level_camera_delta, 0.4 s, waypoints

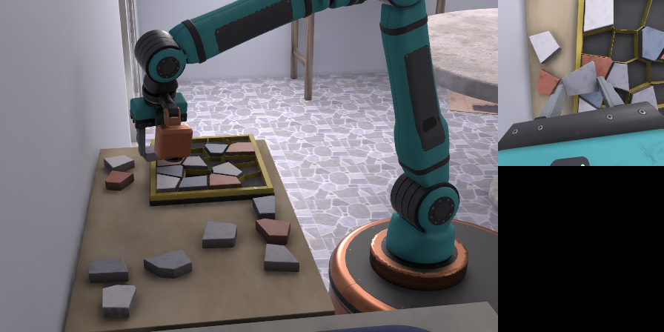R -203 543 1307, -12 96 25, 91 1 40, 61. Camera 1423, 0 41 91, 100 1 0

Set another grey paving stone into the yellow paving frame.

R514507576501536500496
